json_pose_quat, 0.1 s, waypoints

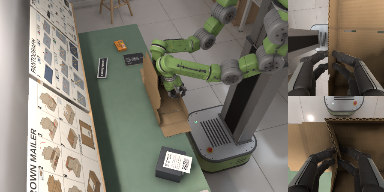R 479 -101 819, 1 1 -100, -1 100 1, 0, tips 18 0 143, 18 14 142, -18 6 140, -18 -8 142. L 412 41 842, -29 2 -96, 96 0 -29, 0, tips 18 -4 141, 18 -17 143, -18 -17 143, -18 -4 141. Base. Camera 823 895 1919, -17 -63 -76, -96 27 -1
{"right": {"position": [0.479, -0.101, 0.819], "rotation": [0.005, -0.005, 1.000, 0.003], "gripper": 0.000, "thumb": [0.018, 0.000, 0.143], "index": [0.018, 0.014, 0.142], "middle": [-0.018, 0.006, 0.140], "ring": [-0.018, -0.008, 0.142]}, "left": {"position": [0.412, 0.041, 0.842], "rotation": [0.110, -0.699, -0.700, 0.096], "gripper": 0.000, "thumb": [0.018, -0.004, 0.141], "index": [0.018, -0.017, 0.143], "middle": [-0.018, -0.017, 0.143], "ring": [-0.018, -0.004, 0.141]}, "base": [0.000, 0.000, 0.000]}

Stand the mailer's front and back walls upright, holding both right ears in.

{"right": {"position": [0.477, -0.101, 0.805], "rotation": [0.000, 0.001, 1.000, -0.002], "thumb": [0.018, 0.011, 0.137], "index": [0.018, 0.003, 0.139], "middle": [-0.018, -0.003, 0.136], "ring": [-0.018, 0.001, 0.139]}, "left": {"position": [0.413, 0.040, 0.841], "rotation": [0.109, -0.702, -0.696, 0.101], "thumb": [0.018, -0.002, 0.141], "index": [0.018, -0.018, 0.143], "middle": [-0.018, -0.019, 0.143], "ring": [-0.018, -0.002, 0.141]}}
